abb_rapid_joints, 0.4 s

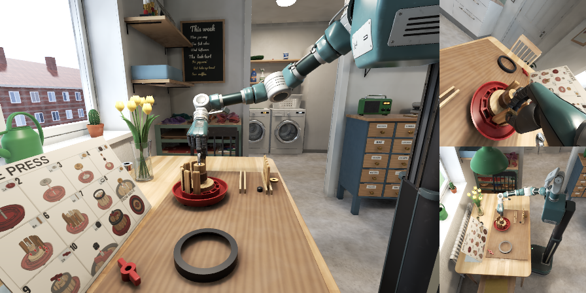R joints 51 29 -57 56 98 -78 -91, 567 -119 906, -2 6 -100, -22 97 7, 4, tips 16 37 124, 23 56 126, 7 56 125, -10 43 56, -22 42 51. Torso joints 846. Base. Camera 254 612 1136, 31 -92 -24, -95 -31 -1
MoveAbsJ [50.9,29.3,-57.1,55.9,97.7,-77.8,-91.4], vmax, fine, tool0;
g_MoveTo 4.2;
Set_thumb [15.5,36.9,123.9];
Set_index [22.7,56.0,125.7];
Set_middle [6.8,56.1,124.8];
Set_ring [-10.0,43.1,55.7];
Set_little [-22.0,42.0,50.8];
Set_torso [845.5];
Set_base [0.0,0.0,0.0];

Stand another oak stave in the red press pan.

MoveAbsJ [50.2,26.7,-57.0,50.2,97.3,-77.3,-95.8], vmax, fine, tool0;
g_MoveTo 0.0;
Set_thumb [19.2,62.0,112.8];
Set_index [20.6,41.5,119.7];
Set_middle [5.2,43.9,118.7];
Set_ring [-10.2,43.4,55.6];
Set_little [-21.3,41.2,51.2];
